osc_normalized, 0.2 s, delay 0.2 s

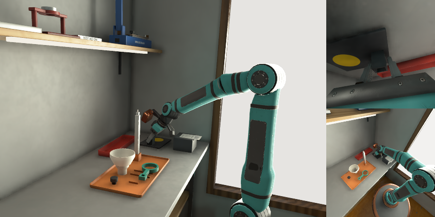R 682 52 40, 51 20 -84, -37 93 0, 39. Camera -387 993 503, 71 -68 -19, -69 -72 4

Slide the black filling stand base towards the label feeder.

[-0.056, -0.006, -0.002, 0.000, 0.000, 0.000, 1.00]
